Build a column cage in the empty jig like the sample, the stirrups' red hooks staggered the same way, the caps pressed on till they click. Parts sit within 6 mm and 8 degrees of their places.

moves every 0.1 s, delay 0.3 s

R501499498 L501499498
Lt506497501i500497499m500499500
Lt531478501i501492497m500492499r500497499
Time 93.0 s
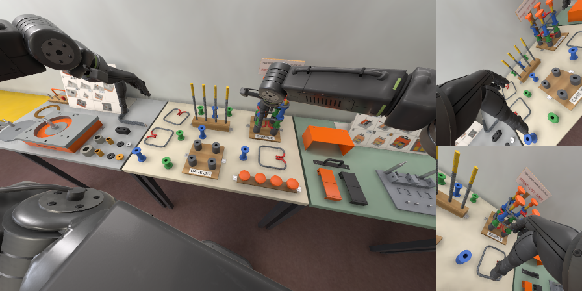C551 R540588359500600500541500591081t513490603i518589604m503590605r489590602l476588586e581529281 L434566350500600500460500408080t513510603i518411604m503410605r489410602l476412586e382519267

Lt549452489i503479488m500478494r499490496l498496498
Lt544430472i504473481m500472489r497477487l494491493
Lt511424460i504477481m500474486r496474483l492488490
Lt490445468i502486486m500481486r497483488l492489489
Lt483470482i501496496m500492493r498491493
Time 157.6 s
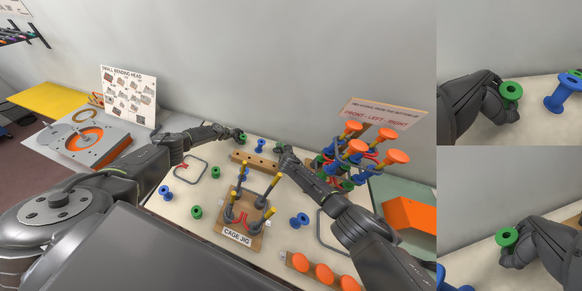C551 R579655373469565569591500541011t514522591i515555592m505536562r492534555l482533550e582598265 L534655387567569474465500406011t514477590i515444591m505464559r492466553l482467548e457591322

R499492499r500500498l500500498 L500492499r500500498l500500498
R499479499i500496499m500500497r500500498l500500498e512490500 L500480499t500496499
R499465494500498500500r500500498l500500498e525485494 L500466497501502500500m500499499r499499499l500499499
R499456486500495500500i501495498m500500498r500500498e537481486 L502454493500505499500
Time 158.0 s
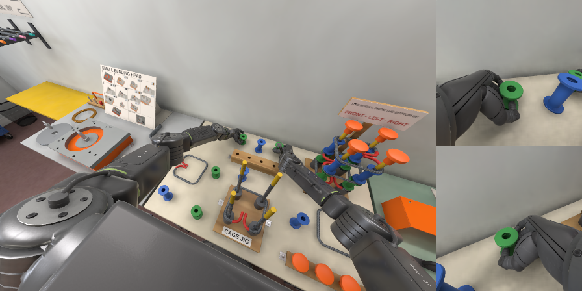C551 R579655373469565569591500541010t515522590i515553591m505536558r492534552l482533547e582598265 L534655387567569474465500406010t514477590i514444591m505464556r492466550l483467546e457591322

R498453474500491500500e545480476 L504448486500508499500
R497451463500487500500e550476468 L508444479500512500500
R496451455500484500500m500501499r500501499l500501499e550473462 L510444473500514500500m500500499r500499499l500499499
R495451451500482500500e547469460 L513445468500515500500
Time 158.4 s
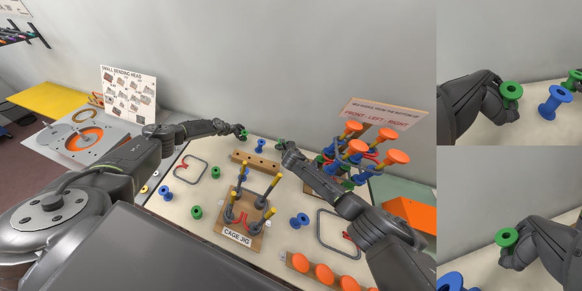C551 R578644371467565568590500543010t515522590i515553592m505536555r492533550l482533545e589594262 L534645386567569473462500407010t514477590i514444592m505463555r492466549l482466545e451585326

R494453449500481500500e543466459 L514448465500515500500
R493453449500480501500e538463460 L516450462500515500500
R493454449500480501500e534461459 L517452460500515500500
R493455448500479501500t499502498r500501499e529459459 L518453459499515500500
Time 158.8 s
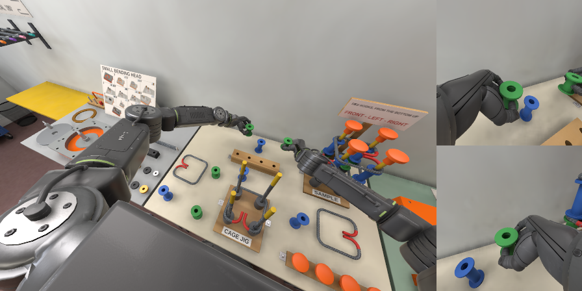C551 R576628357457565562582499558010t515522590i515553592m505537554r492534549l482534544e605586251 L537627378562569464449501414010t514477590i514444592m505463554r492465548l482465544e443572331

R493456447500479500500e525457458 L519455457499515500500
R492458446500478500500 L520456456500515500500
R492458446500478500500 L521457456500514499500
R492459446500477501500 L521458455500514499500
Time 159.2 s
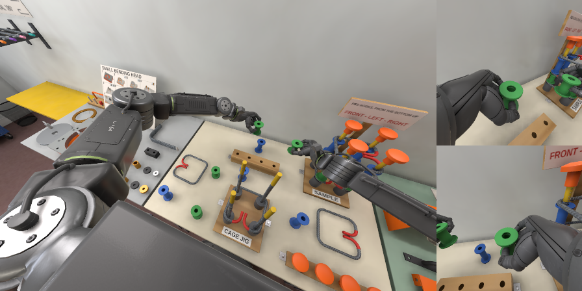C551 R574614340444565551567500574010t515522590i515553592m505537554r492535548l482534544e617574237 L543612365556569454436500423010t514476590i514444592m505463554r492465548l482465544e440561333

R493459446500478501500 L521459455500514499500
R495458446500479501500 L521460455500514500500
R497457449500481500500 L521460456500513500500
R498456452500484500500 L520462457500513500500
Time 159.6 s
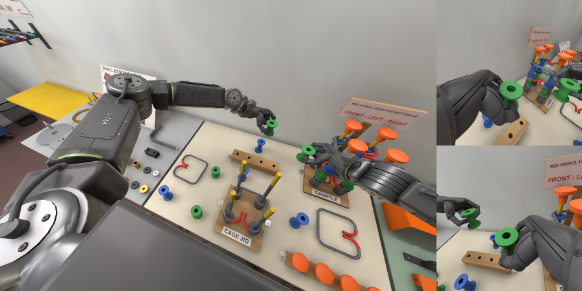C551 R571600322433566535547500588010t514522590i515553592m505537554r492535548l482534544e623560222 L549598350548569446425501434010t514476590i514444592m505463554r492465548l482465544e442552334

R499459459500486501500 L518466462499511500500
R500465466500490501500 L514472469499510500500e515486499
R501474477500493501500 L509480479500507500500
hold
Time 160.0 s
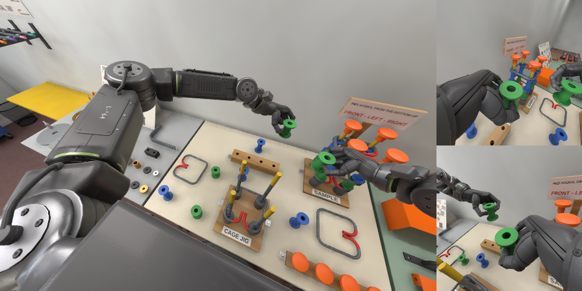C551 R570586305428566522528500596010t514522590i515553592m505537554r492535548l482534544e623551206 L556585336539569439415501447010t514476590i514444592m505463554r492465548l482465544e446546334

L501495496
hold
hold
R499499499
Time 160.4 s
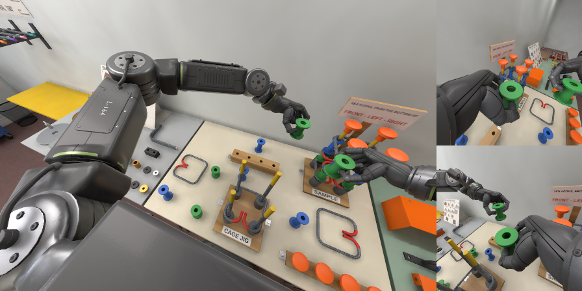C551 R570578298426565516521500598010t514522590i515553592m505537554r492535548l482534544e621550197 L559578329534569437412500453010t514476590i514444592m505463554r492465548l482465544e450541334

hold
hold
L497500499
L497500500
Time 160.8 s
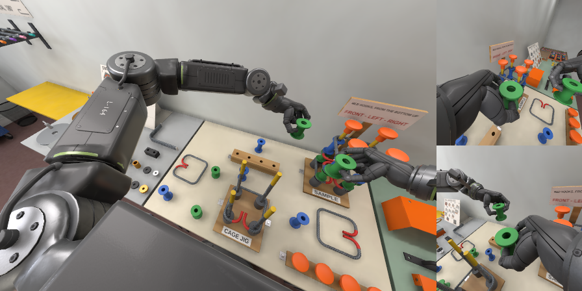C551 R571578298426565516521500598010t514522590i515553592m505537554r492535548l482534544e621550196 L560578329534569436412500453010t514476590i514444592m505463554r492465548l482465544e450541334

hold
hold
R498500499
hold
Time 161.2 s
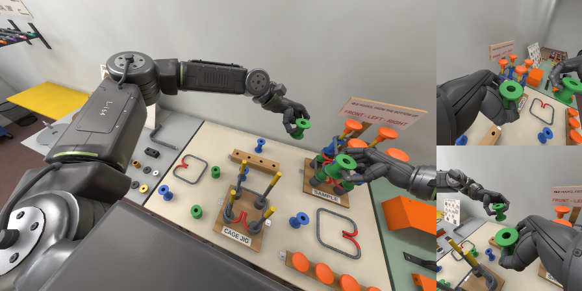C551 R571578298426565516521500598010t514522590i515553592m505537554r492535548l482534544e621550196 L559579329534569436412500453010t514476590i514444592m505463554r492465548l482465544e450541334

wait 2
B494505500
B484514500
B471524500
L491496496500500499500 B462532501
B455537501
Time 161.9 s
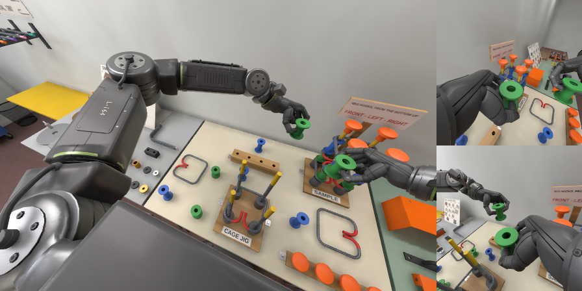C551 R570578298425565516521500598010t514522590i515553592m505537554r492535548l482534544e620550196 L559579329534569436412500453010t514476590i514444592m505463554r492465548l482465544e449541334

L496498498 B452540501
R500500501 B453540500
B458536500
B465529500
